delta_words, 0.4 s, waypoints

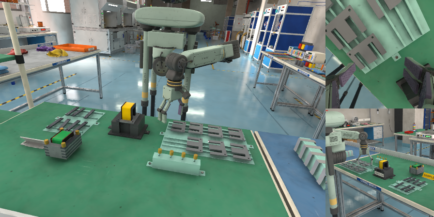R 63 397 780, 0 100 0, -73 0 -68, 104. Base. Camera 466, 2 42 91, 100 -6 0

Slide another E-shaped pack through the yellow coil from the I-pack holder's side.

R right 34 down 16 away 12 ccw 35 B499500500
